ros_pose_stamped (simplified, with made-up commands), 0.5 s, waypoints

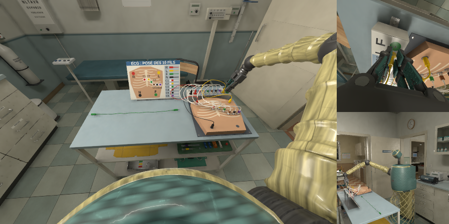R 821 -594 911, 1 38 -92, -100 7 2, 14. Base. Head -8 47. Camera 129 -12 1453, 68 -9 -73, -14 -99 0
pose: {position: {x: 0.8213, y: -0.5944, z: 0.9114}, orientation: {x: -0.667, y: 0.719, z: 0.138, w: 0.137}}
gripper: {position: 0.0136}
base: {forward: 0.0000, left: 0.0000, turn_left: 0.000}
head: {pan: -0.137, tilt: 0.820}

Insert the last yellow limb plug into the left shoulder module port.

pose: {position: {x: 0.8210, y: -0.5940, z: 0.9019}, orientation: {x: -0.667, y: 0.719, z: 0.138, w: 0.137}}
gripper: {position: 0.0002}
